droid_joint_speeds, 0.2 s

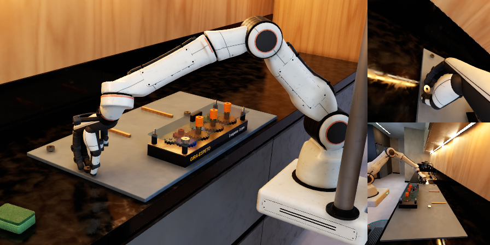R joints -45 36 82 -60 62 72, 633 416 36, 0 0 -100, 94 -34 0, 31, tips 21 40 177, 34 93 178, 9 93 178, -14 57 94, -30 55 84. Torso joints 526. Base. Camera -362 1471 736, 50 -79 -36, -83 -55 5

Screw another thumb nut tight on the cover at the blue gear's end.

[0.00, 0.00, 0.00, 0.00, 0.00, 0.00, 0.84, 0.000, 0.006, 0.000, 0.000, 0.000, 0.000, 0.000, 0.000, 0.000, 0.000, 0.000, 0.000, 0.000, 0.000, 0.000, 0.000, 0.000, 0.000, 0.00]
